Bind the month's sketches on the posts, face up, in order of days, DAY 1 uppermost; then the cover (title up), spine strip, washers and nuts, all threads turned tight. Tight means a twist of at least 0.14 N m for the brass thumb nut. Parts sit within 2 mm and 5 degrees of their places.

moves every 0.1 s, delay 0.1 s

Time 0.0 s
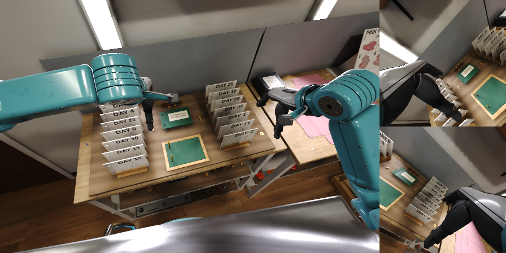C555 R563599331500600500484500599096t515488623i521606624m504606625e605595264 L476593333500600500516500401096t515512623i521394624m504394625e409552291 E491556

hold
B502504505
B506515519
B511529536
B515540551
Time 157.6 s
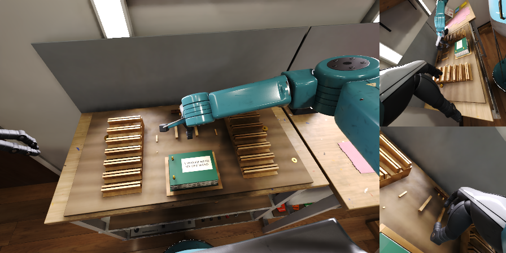C551 R503618349500600500487500599028t516517608i516576608m506544575e577550319 L409579291500600500425500434096t515512623i521394624m504394625e372530208 E488552

R495507542t500504499i500497499m500500498e488502501
R495508537i501496499m500500499e485503501
R496511531
R496514527t501502500m500500501
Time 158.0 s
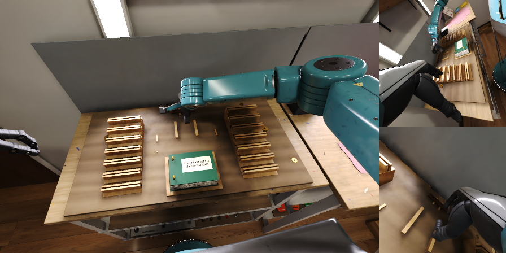C551 R500621366500600500487500599021t516522607i517572608m506544573e571551320 L409579291500600500425500434096t515512623i521394624m504394625e372530208 E488552

R497515524t500499500i500499500
R498515522t500501499i500498499m500500499
R497515522t500501500i500499500m500500501
R497516521t500501500i500499500m500499500
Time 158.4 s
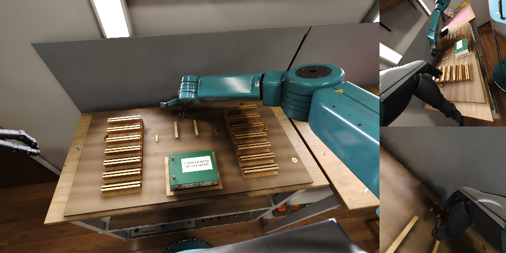C551 R499628376500600500487500599019t517523606i517569607m506544574e565554319 L409579291500600500425500434096t515512623i521394624m504394625e372530208 E488552

R497516520t500503500i500497500m500500499
R498514515t500501500i500501500m500501500
R499514509m500501500
R499513504m500500501
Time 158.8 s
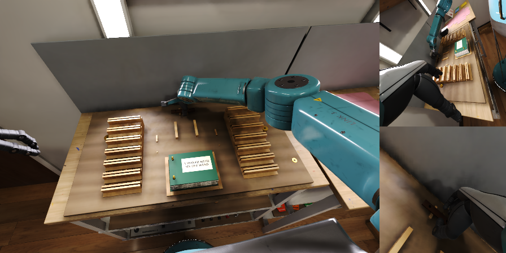C551 R498634384500600500487500599016t517525606i517568607m506544574e556559318 L409579291500600500425500434096t515512623i521394624m504394625e372530208 E488552

R500513501
R500509500
R500507500
hold
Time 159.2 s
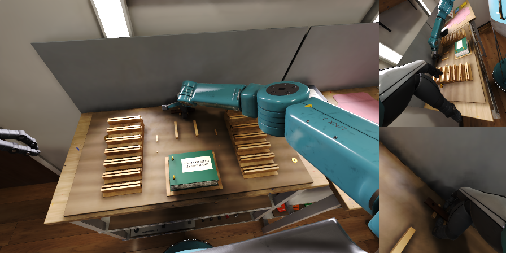C551 R498639384500600500487500599017t517525606i517570607m506544574e553562316 L409579291500600500425500434096t515512623i521394624m504394625e372530208 E488552

hold
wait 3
Rt501505500i500495500
hold
hold
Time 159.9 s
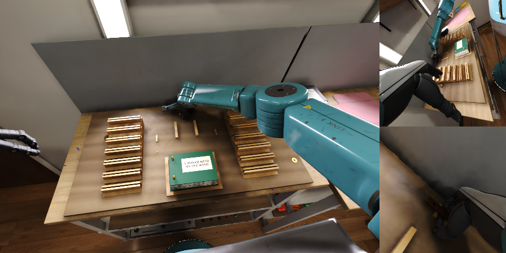C551 R498640384500600500487500599016t517525606i517569607m506544574e552563316 L409579291500600500425500434096t515512623i521394624m504394625e372530208 E488552

Ri500495500
hold
Rt500501500i501495500
Rt500502500i501495500
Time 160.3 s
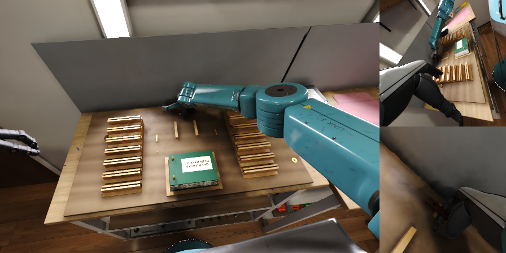C551 R498640384500600500487500599008t518530606i518563608m506544574e552563316 L409579291500600500425500434096t515512623i521394624m504394625e372530208 E488552

Rt500503500i501495500
Rt500500499i500499499
Rt500504498i500497498m500500498
Rt501507496i501494496m500500497
